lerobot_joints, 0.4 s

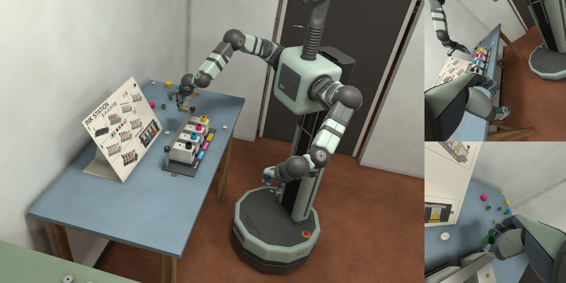R joints 120 -9 17 72 68 -41 64, 547 -234 977, 0 0 -100, -12 -99 0, 20, tips 13 23 104, 20 55 105, 5 56 105, -8 37 47. L joints 137 44 -16 72 -35 -73 -98, 454 429 1011, 0 0 -100, 0 100 0, 39, tips 13 -14 105, 20 -65 105, 5 -65 105, -8 -34 56. Torso joints 758. Base. Camera 1070 1144 1864, -37 -72 -59, -91 41 7
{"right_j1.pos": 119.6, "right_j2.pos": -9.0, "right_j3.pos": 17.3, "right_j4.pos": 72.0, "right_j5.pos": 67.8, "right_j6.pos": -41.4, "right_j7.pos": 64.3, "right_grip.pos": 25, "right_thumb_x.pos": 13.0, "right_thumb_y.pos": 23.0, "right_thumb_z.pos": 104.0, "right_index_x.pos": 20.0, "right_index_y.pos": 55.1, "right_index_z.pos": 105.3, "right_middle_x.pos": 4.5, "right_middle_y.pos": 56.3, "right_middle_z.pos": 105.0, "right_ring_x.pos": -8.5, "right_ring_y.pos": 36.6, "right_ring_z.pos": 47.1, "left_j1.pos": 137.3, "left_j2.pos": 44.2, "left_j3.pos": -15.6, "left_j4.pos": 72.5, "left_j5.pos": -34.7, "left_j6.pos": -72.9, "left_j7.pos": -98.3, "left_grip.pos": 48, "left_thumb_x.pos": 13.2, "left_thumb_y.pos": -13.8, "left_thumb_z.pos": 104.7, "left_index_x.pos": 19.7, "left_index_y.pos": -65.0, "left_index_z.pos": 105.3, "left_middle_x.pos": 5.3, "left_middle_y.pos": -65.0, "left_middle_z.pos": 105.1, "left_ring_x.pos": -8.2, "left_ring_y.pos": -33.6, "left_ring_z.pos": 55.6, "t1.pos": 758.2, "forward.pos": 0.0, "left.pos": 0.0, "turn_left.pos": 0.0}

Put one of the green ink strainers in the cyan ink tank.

{"right_j1.pos": 126.7, "right_j2.pos": -12.8, "right_j3.pos": 23.6, "right_j4.pos": 80.0, "right_j5.pos": 63.7, "right_j6.pos": -35.4, "right_j7.pos": 60.3, "right_grip.pos": 6, "right_thumb_x.pos": 14.1, "right_thumb_y.pos": 34.7, "right_thumb_z.pos": 100.9, "right_index_x.pos": 19.0, "right_index_y.pos": 48.2, "right_index_z.pos": 103.3, "right_middle_x.pos": 5.0, "right_middle_y.pos": 50.8, "right_middle_z.pos": 103.0, "right_ring_x.pos": -8.5, "right_ring_y.pos": 36.7, "right_ring_z.pos": 47.2, "left_j1.pos": 137.3, "left_j2.pos": 44.2, "left_j3.pos": -15.6, "left_j4.pos": 72.5, "left_j5.pos": -34.7, "left_j6.pos": -72.9, "left_j7.pos": -98.3, "left_grip.pos": 47, "left_thumb_x.pos": 13.4, "left_thumb_y.pos": -13.7, "left_thumb_z.pos": 104.6, "left_index_x.pos": 19.7, "left_index_y.pos": -65.5, "left_index_z.pos": 105.3, "left_middle_x.pos": 5.1, "left_middle_y.pos": -65.1, "left_middle_z.pos": 105.2, "left_ring_x.pos": -8.2, "left_ring_y.pos": -33.6, "left_ring_z.pos": 55.7, "t1.pos": 758.2, "forward.pos": 0.0, "left.pos": -0.1, "turn_left.pos": 0.0}
